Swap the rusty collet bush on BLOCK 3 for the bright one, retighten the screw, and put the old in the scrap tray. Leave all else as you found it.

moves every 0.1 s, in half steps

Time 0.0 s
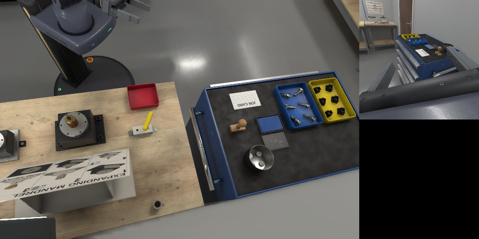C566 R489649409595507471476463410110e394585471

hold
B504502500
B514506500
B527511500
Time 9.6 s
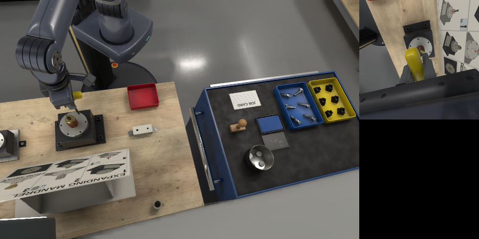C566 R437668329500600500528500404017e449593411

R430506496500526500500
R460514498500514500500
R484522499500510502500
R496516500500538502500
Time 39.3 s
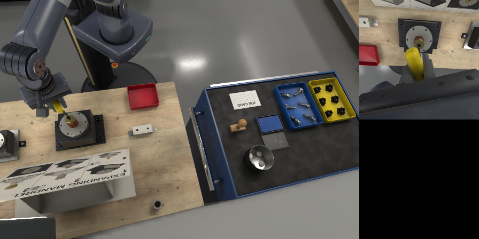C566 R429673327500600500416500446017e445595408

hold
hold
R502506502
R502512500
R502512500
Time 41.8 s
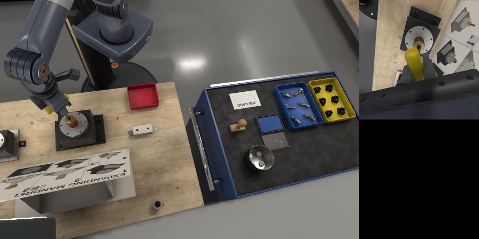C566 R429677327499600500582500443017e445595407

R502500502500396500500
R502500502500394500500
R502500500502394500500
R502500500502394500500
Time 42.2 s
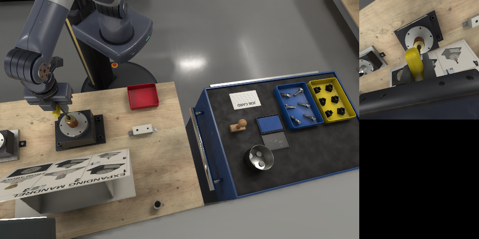C566 R429677327500600500598500519017e445595407

R500500502500396500500
R500500502500394500500
R500500500500392500500
R500500500500394500500
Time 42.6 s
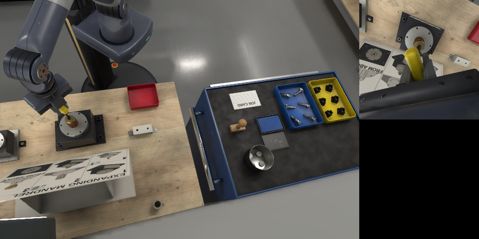C566 R429677327500600500555500584017e445595407

R502500500500394502500
R502500500500396502500
R500500500500394500500
R500500500498392500500
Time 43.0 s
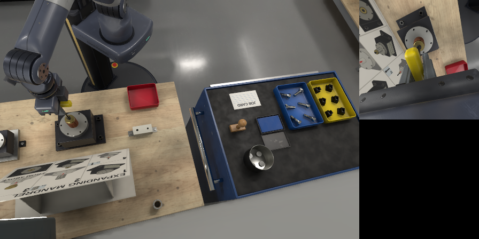C566 R429677327500600501478499598017e445595406

R500500500498394500500
R500500500498396502500
R500500500500394500500
R500500500500402500500
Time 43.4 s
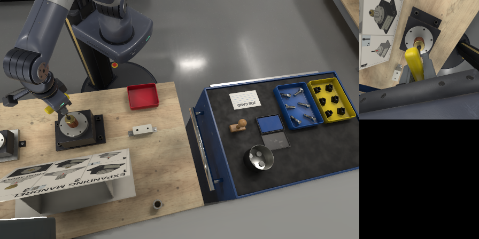C566 R429677327500600501416500554017e445595407

R502496500
R502492500498496500500
R500482500498510500500
R500474502498512500500
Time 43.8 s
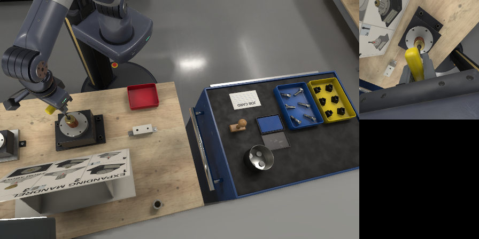C566 R429675327500600500411500547017e445595407

R500482502498546500500
R500494502500586500500
R500500502500602500500
R500500502500606500500
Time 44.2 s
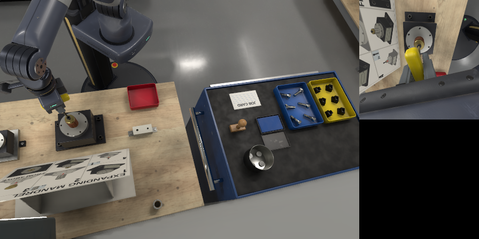C566 R429673327500600500456500590017e445594408

R502498502500606498500
R502498500500606498500
R500500500500604500500
R500500502500604500500
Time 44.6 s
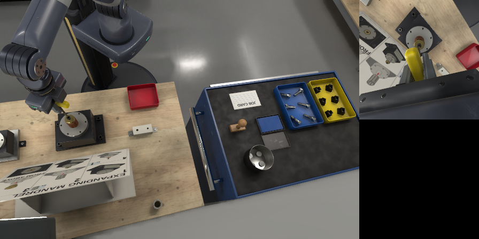C566 R429673327500600500533500594017e445595408

R500500502500606500500
R500498502500608500500
R502498502500604500500
R502498502498608498500
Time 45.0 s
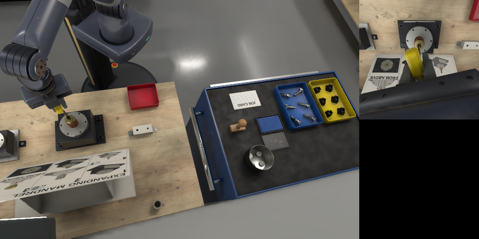C566 R429673327500600500591500542017e445595408

R500500500498608498500
R500500500500608500500
R500498502500606500500
R502498502500608500500
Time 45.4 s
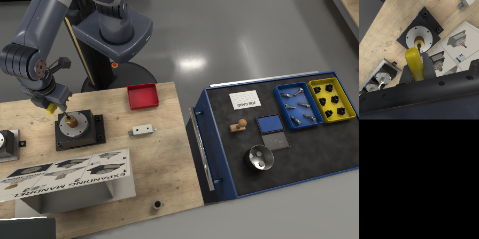C566 R429673327500600500593500463017e445595408

R500498502498606498500
R500500500498606500500
R500498502500606500500
R502498502500608498500
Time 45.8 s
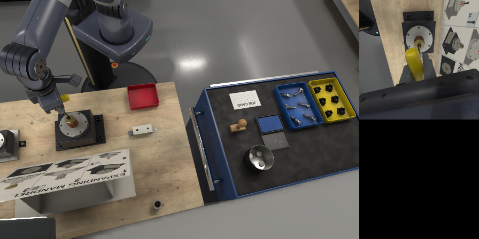C566 R429673327500600500538500407017e445595408

R500498502500608498500
R500500500500606500500
R502500500500606500500
R502498502498606500500
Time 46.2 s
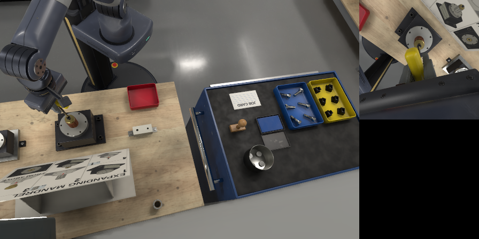C566 R429673327500600500459500409017e445595408

R500498502498608500500
R500498502500598500500
R500500500500564500500
hold
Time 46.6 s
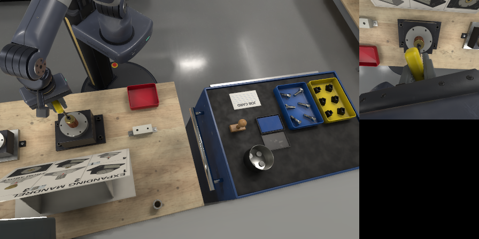C566 R429673327500600500416500446017e445595408

hold
R502498502500500500500
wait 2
R500506502
R500512502
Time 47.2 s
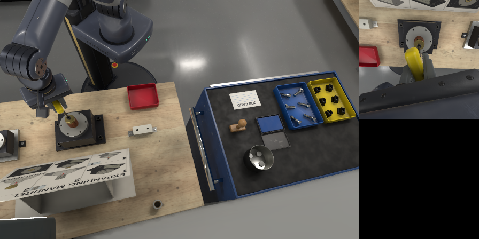C566 R429674327500600500416500446017e445595408

R500512500
R500508500
R502508502
R502506502
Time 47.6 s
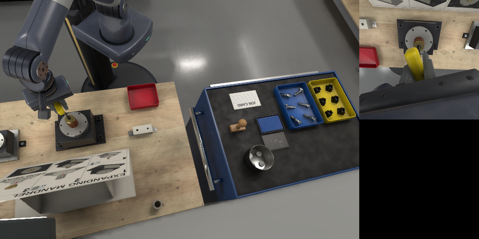C566 R429676327500600500416500446017e445595407

hold
hold
R500500500
hold
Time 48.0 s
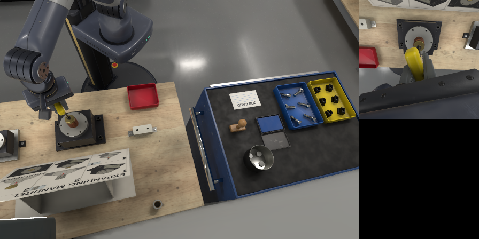C566 R429677327500600500416500446017e445595407

hold
hold
R502498500500486500500
R502498500500466500500
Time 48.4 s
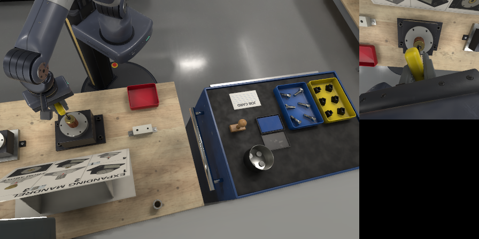C566 R429677327500600500420500440017e445595407

R502500500500436500500
R502500500498410500500
R502500500498398500500
R502500500500398498500
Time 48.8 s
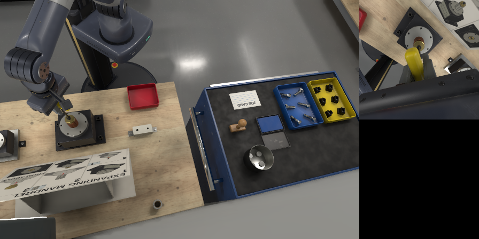C566 R429677327499600500474500403017e445595407

R502500500500398498500
R502500500500398500500
R502500500500398500500
R502500500500398500500
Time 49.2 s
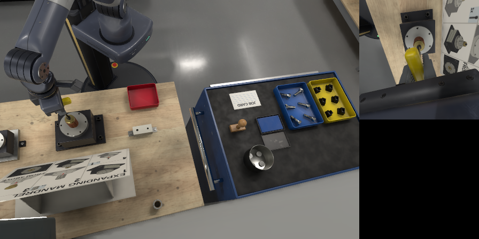C566 R429677327499600500549500413017e445595407

R502500502500396498500
R502500502500398500500
R502500502500398500500
R502500502502398500500
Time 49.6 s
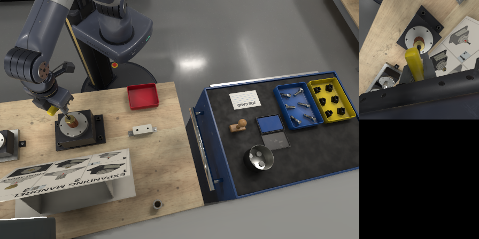C566 R429677327500600499596500472017e445595407

R502500500502400500500
R502500502502396500500
R502500502500398500500
R502500502500406500500
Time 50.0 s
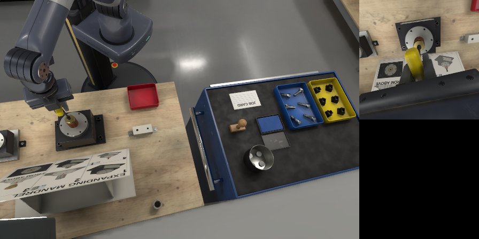C566 R429677327500600499589501546017e445595407

R502496502
R500490502500496500500
R500480502500510498500
R500476502500512498500
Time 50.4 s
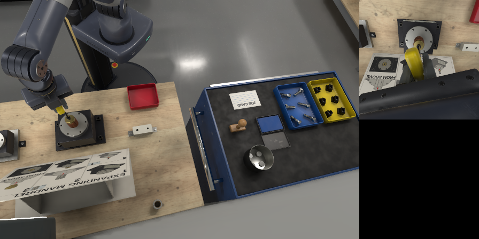C566 R429674327500600500585500553017e445595408

R500486502500546500500
R500494502500584500500
R500498500500600500500
R500498500500602500500
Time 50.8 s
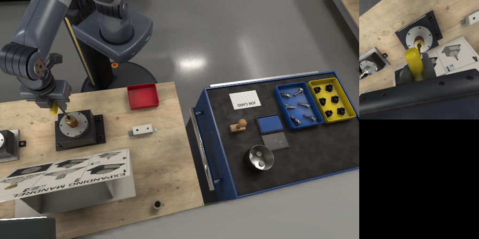C566 R429673327500600500600500495017e445594408

R502500500500600500500
R502500502498606500500
R500500502498606500500
R500498502500604498500
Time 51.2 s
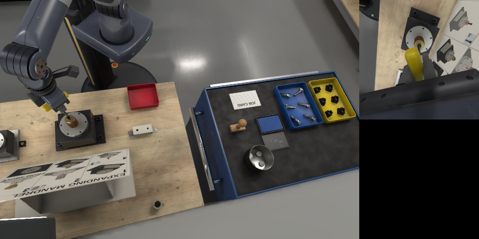C566 R429673327500600500567500426017e445594408

R500498500500604498500
R500498500500602500500
R500498502500604500500
R502500502498604500500
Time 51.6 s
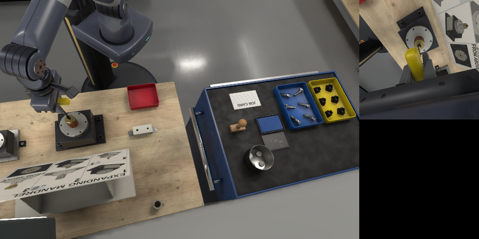C566 R429673327500600500496500400017e445595408

R502500502498604500500
R500498502500606500500
R500498500500602500500
R500498500500596500500
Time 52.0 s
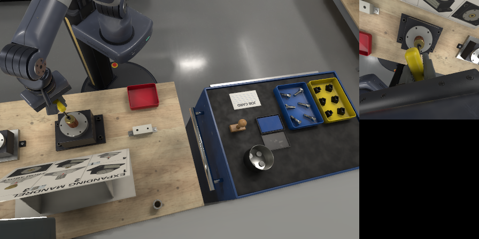C566 R429673327500600500427500432017e445595408

R502498502498558500500
R500500502498522500500
R500500502500504500500
hold
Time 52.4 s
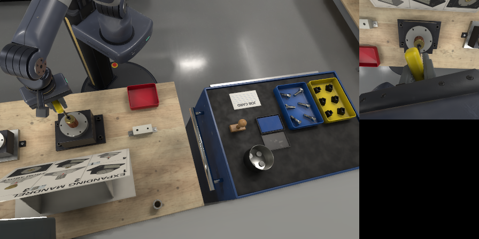C566 R429673327500600500416500446017e445594408

hold
R500504500
R500512500
R500512502
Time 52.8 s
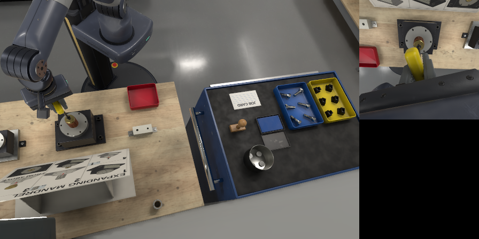C566 R429675327500600500416500446017e445595407

R502508502
R502506502
R500506500
R500504500
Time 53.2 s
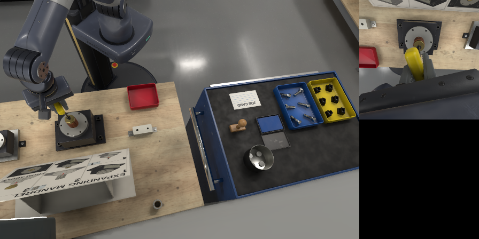C566 R429677327500600500416500446017e445595407

hold
hold
R502500500500486500500
R502500500500466500500
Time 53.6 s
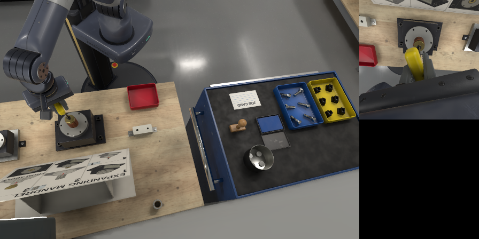C566 R429677327500600500420500440017e445595407

R502498500498436500500
R502498500498410500500
R502498500500398500500
R502498500500398500500
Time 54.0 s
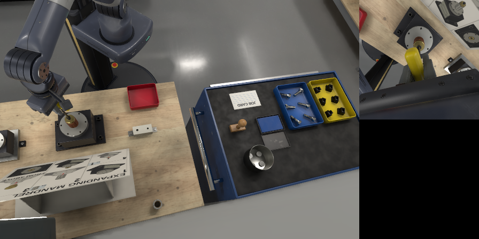C566 R429677327499600500475500403017e445595407

R502498500500398500500
R502500502500400498500
R502500502500398498500
R502500502500396500500
